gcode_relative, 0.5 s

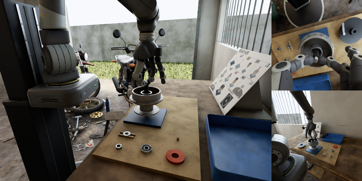R 431 2 165, -1 0 -100, 49 87 0, 10, tips 0 -20 158, 30 95 176, 0 13 160, -30 96 176. Camera 475 -635 361, -13 93 -33, 99 13 -3

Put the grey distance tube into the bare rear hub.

G91 G1 X-0.1 Y0.1 Z-28.1 A0.0 B0.0 C0.0 S0.0
